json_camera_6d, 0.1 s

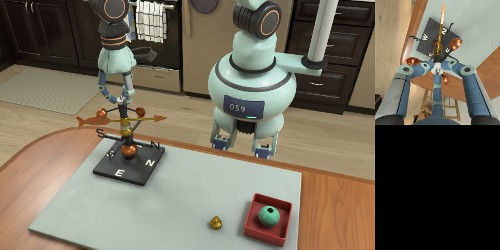R -179 -75 903, 1 81 59, -33 55 -76, 21, tips 0 -17 146, 15 9 146, -18 10 147. Base. Camera 720, -1 -81 -59
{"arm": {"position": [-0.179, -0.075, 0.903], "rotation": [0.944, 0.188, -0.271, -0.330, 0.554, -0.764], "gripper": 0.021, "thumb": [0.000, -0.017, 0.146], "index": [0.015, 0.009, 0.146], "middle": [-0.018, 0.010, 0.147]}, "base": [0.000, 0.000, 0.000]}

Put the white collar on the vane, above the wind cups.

{"arm": {"position": [-0.180, -0.075, 0.903], "rotation": [0.944, 0.188, -0.271, -0.330, 0.555, -0.764], "gripper": 0.006, "thumb": [0.000, -0.010, 0.143], "index": [0.005, 0.006, 0.141], "middle": [-0.007, 0.004, 0.142]}, "base": [0.000, 0.000, 0.000]}
